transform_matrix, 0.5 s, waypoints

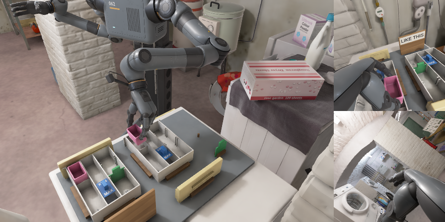R 289 -493 333, 86 50 7, 50 -86 5, 96, tips 17 -13 122, 29 106 124, 6 107 125, -18 107 121. L 581 350 109, 33 -12 -93, -27 -96 3, 36, tips 17 -10 124, 26 -79 125, 6 -45 63, -14 -43 56. Base. Camera 1037 706 646, -69 -37 -62, -47 88 0
right matrix: -0.087 0.503 0.860 0.289 0.002 -0.863 0.505 -0.493 0.996 0.045 0.074 0.333; gripper: 0.096; thumb: 0.017 -0.013 0.122; index: 0.029 0.106 0.124; middle: 0.006 0.107 0.125; ring: -0.018 0.107 0.121
left matrix: 0.903 -0.269 0.335 0.581 -0.241 -0.963 -0.122 0.350 0.355 0.029 -0.934 0.109; gripper: 0.036; thumb: 0.017 -0.010 0.124; index: 0.026 -0.079 0.125; middle: 0.006 -0.045 0.063; ring: -0.014 -0.043 0.056
base: 0.000 0.000 0.000

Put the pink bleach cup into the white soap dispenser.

left matrix: 0.892 -0.266 0.365 0.584 -0.226 -0.963 -0.147 0.347 0.390 0.049 -0.919 0.092; gripper: 0.021; thumb: 0.019 -0.026 0.123; index: 0.026 -0.064 0.123; ring: -0.013 -0.042 0.057
